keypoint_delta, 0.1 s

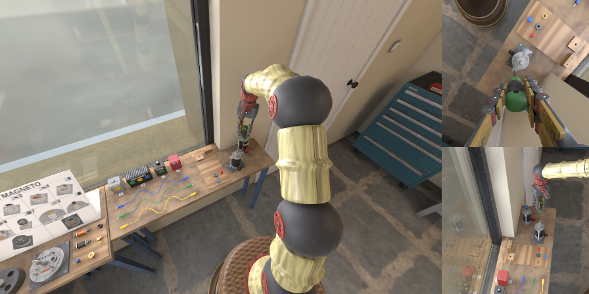R 127 655 660, 0 100 0, -90 0 43, 31. Camera 952, 0 76 65, 100 0 0

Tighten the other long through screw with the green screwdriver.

R501500499493499523508499474
